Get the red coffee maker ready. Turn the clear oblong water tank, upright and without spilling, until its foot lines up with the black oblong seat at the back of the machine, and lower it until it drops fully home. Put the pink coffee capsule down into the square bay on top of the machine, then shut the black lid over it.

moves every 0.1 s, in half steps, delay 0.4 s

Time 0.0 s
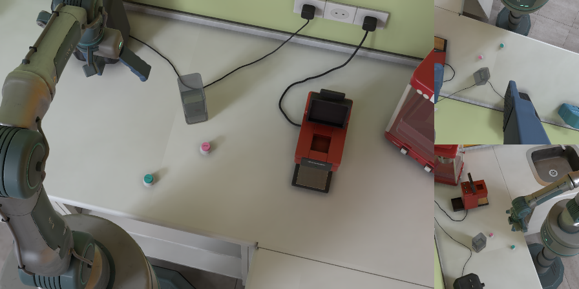C570 R419855423500600501403500522090e406757335

R501498497
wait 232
R503508501503498498500
R508520504505496494493
R517540510509492489500
R527558518515486483486
R534576525521482481500
R539586529522480480492
R542594529524478481500
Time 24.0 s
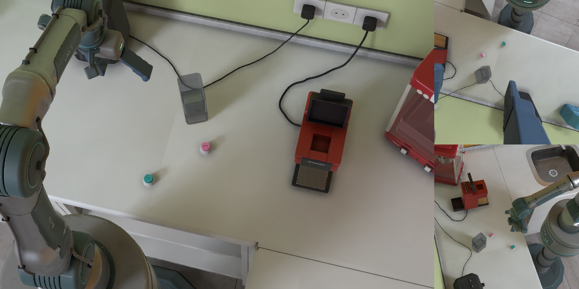C570 R421859424503600503402502520090e406757335

R543596531524478486493
R540596531525478490500
R540594531525478495492
R538594530524480500500
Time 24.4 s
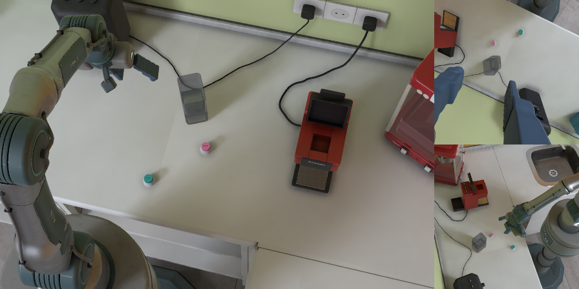C570 R428876430515597518401514508068e406758340

R538594530525482505493
R536594531526482509500
R533594531527484515493
R530592530528486520500
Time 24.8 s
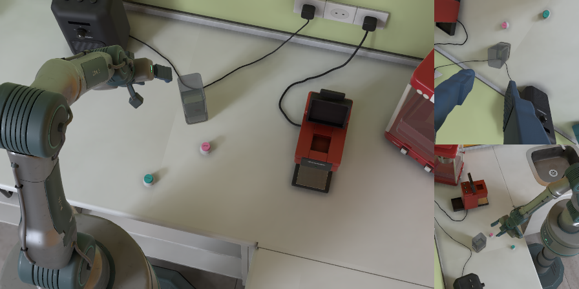C570 R437897438516592536402519495053e411762354

R531586527529488521493
R527574525529490521500
R521562520525492519500
R513542513518494512500
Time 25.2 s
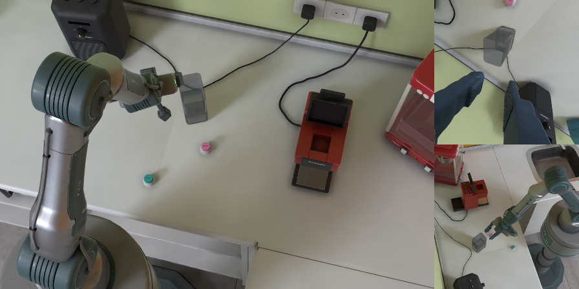C570 R444918444503585553402513486039e424774372

R507526507510498508500
R501510502505500504500
hold
hold
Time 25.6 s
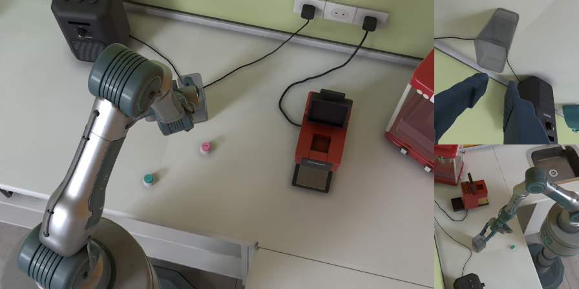C570 R449933450488573567402502480032e443792385

hold
hold
hold
R496496498
hold
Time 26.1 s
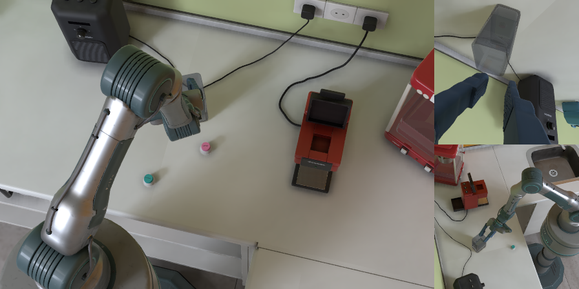C570 R450936450485571569402500479032e448797387

hold
hold
hold
hold
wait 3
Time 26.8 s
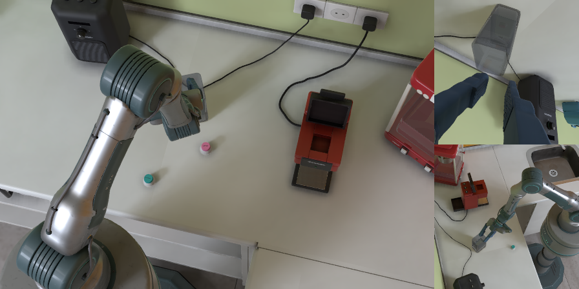C570 R450935450486571569402500479032e447797387

hold
hold
hold
hold
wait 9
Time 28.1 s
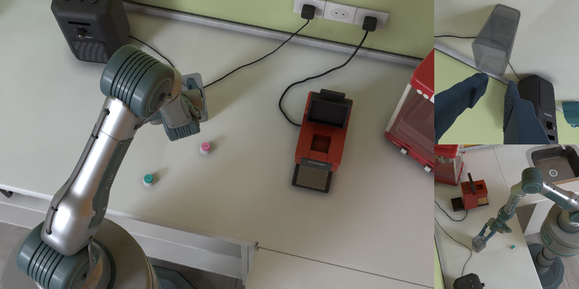C570 R450935450486571569402500479032e447797387

hold
hold
hold
hold
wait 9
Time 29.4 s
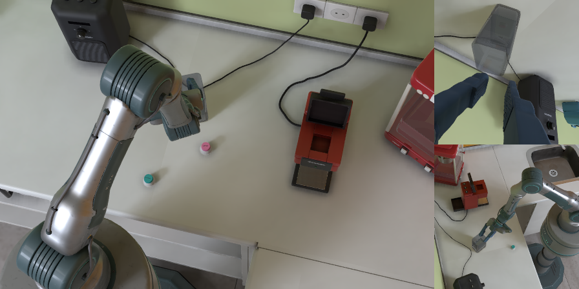C570 R450935450486571569402500479032e447797387

hold
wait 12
R496506505
R495518511
R494532516503498501500
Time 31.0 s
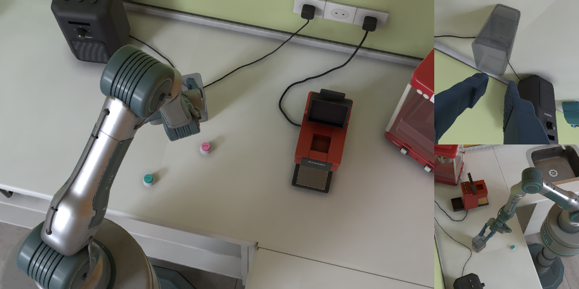C570 R450935450486571569402500479032e447797387

R494544519
R498550518
R501550516
R501542509
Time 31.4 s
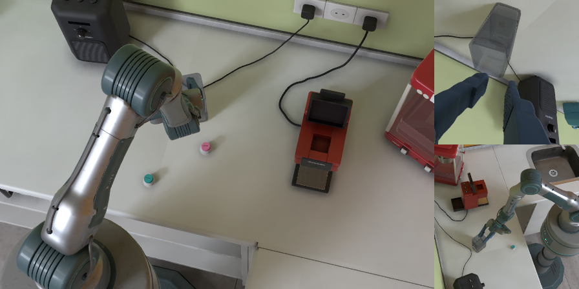C570 R450938452485571569402500479032e447799388

R502530503
R503516501
R502508499
hold
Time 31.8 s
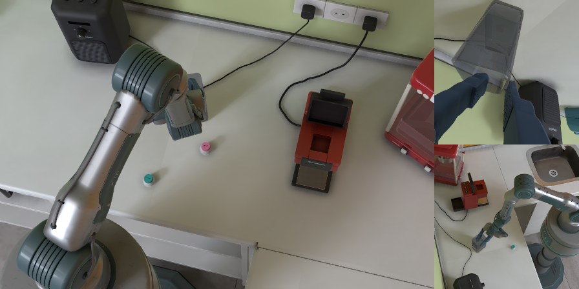C570 R450949456484570570402500478032e450809394

hold
R497496499500500500468
hold
hold
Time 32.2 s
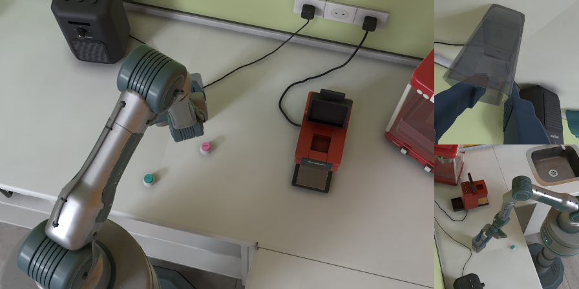C570 R451953457485570570402500478032e451814396

hold
hold
hold
R498494497
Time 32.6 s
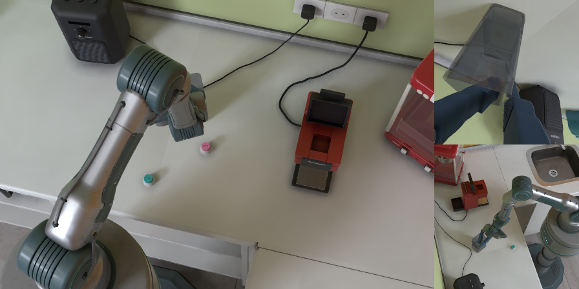C570 R451953457485570570402500478003e451814396

R498484497
R499470498
R499448498
R498434497
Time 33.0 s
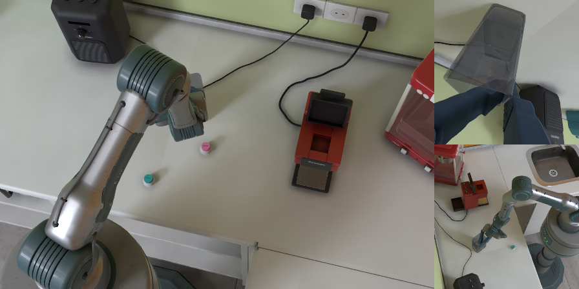C570 R451953457485570570402500478002e451814396

R498440497
R496460498
R497480499
hold
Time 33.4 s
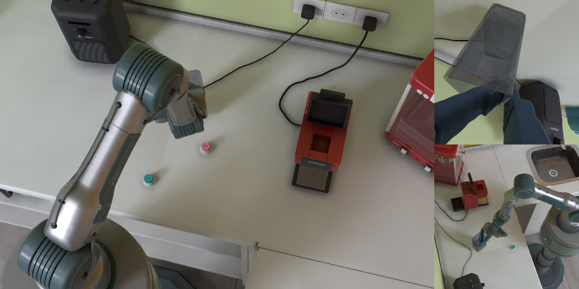C570 R451946457484570570402499479002e450809394

hold
hold
hold
hold
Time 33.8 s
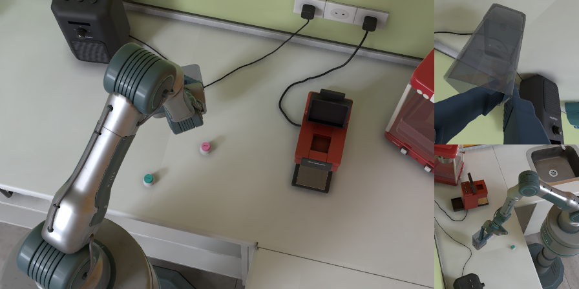C570 R450939457484570570402499479002e448802390

hold
R498494497
hold
hold
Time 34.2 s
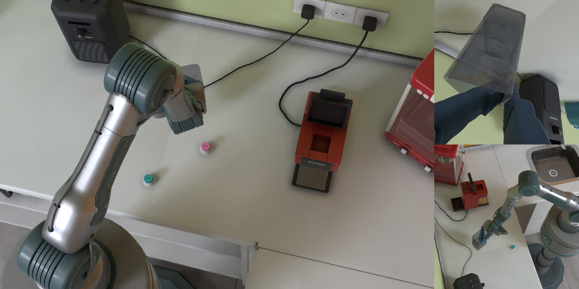C570 R451939457484570570402499478002e448802390

hold
hold
hold
hold
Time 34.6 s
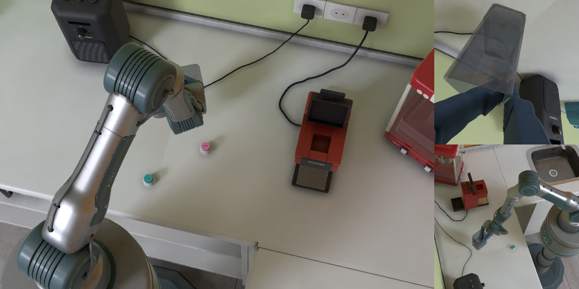C570 R451939457484570570402499478002e448802390

hold
hold
hold
hold
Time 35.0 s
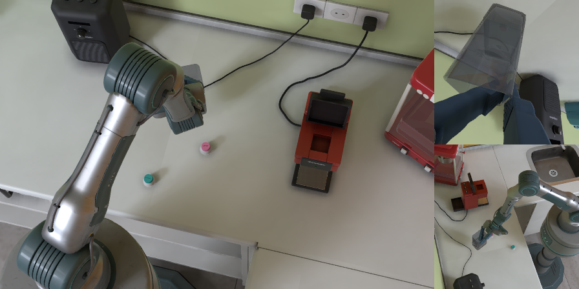C570 R451939457484570570402499478002e448802390

hold
hold
hold
hold
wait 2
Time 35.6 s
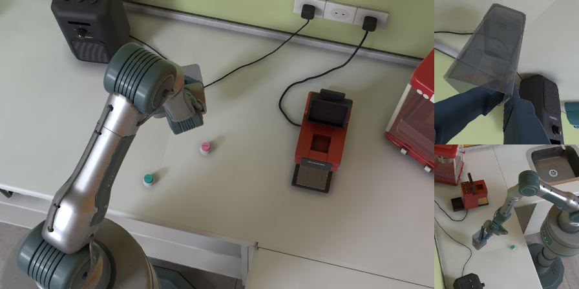C570 R451939457484570570402499478002e448802390

hold
hold
hold
hold
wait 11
